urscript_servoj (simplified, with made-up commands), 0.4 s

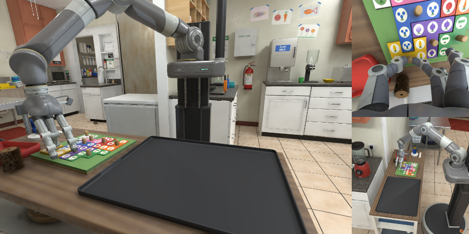R joints 40 64 4 71 -17 55 -120, 594 -397 52, 0 5 -100, 36 93 5, 8, tips 0 -19 175, 30 96 176, 0 13 177, -30 96 176. Torso joints 902. Base. Camera 1045 170 292, -94 -24 -25, -24 97 -3
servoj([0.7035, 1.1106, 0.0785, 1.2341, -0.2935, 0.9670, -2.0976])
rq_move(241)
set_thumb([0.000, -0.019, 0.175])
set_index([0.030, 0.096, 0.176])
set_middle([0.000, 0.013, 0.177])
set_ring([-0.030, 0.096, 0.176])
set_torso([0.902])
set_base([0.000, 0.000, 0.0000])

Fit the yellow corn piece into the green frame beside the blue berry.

servoj([0.7030, 1.1188, 0.0789, 1.2324, -0.2921, 0.9592, -2.0943])
rq_move(255)
set_thumb([0.000, -0.002, 0.167])
set_index([0.030, 0.096, 0.175])
set_middle([0.000, -0.013, 0.164])
set_base([0.000, 0.000, -0.0002])
